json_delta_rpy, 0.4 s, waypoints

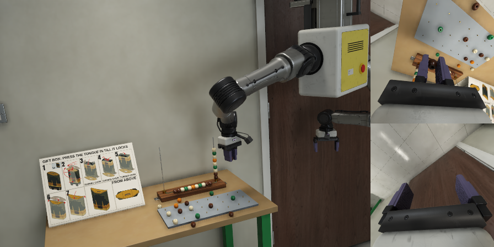R 140 -220 850, 0 0 -100, 78 62 0, 94. L 288 383 957, 0 0 -100, 11 99 0, 19. Base. Camera -705 1537 1503, 72 -65 -24, -69 -72 -9

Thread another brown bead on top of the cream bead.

{"right": {"position": {"x": 0.0, "y": -0.3, "z": 0.1}}, "left": {"position": {"x": 68.8, "y": -28.5, "z": 62.6}, "rotation": {"roll": 0.0, "pitch": 0.1, "yaw": 6.5}, "grip": 0.16}, "base": {"forward": 0.1, "left": 0.0, "turn_left": 0.0}}
